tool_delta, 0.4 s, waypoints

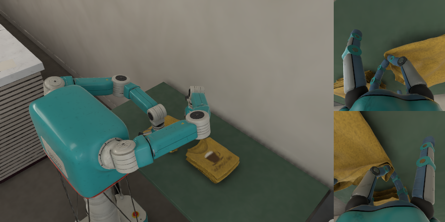R 121 1061 1088, -8 100 4, 90 9 -44, 0, tips 0 -6 124, 85 0 118, 0 7 122, -83 0 119. L -43 1063 931, 5 100 -2, -90 5 44, 0, tips 0 3 123, 75 0 122, 0 -8 121, -75 0 122. Base. Camera 1929, -1 67 74, 100 1 0

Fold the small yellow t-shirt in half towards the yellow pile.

R498505512507500500500t500526479i500500499m500468471r498500498 L499497510502496500501t500475480i501500500m500531475r500500500
